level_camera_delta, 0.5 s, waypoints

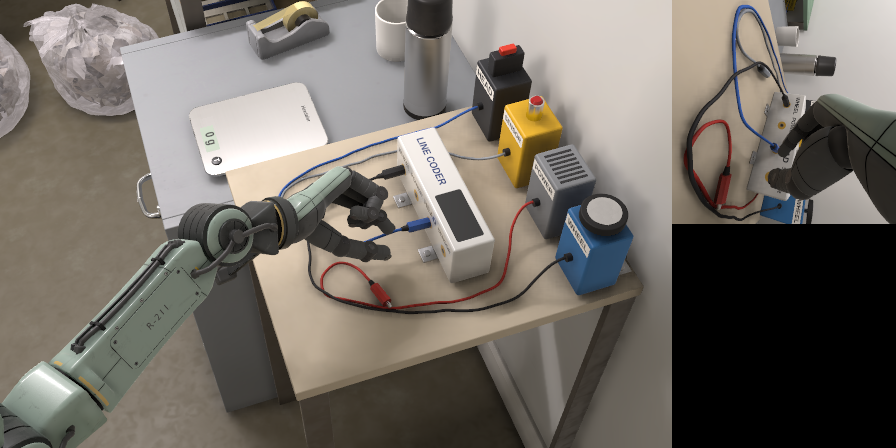R 20 956 691, 80 59 -12, 17 -3 98, 10, tips 20 36 149, 21 76 150, 8 52 89, -13 49 80. Camera 1029, -3 80 60, 100 4 0

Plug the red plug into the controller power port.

R496502484500540500501t500500500i500501500m500500500r500499499
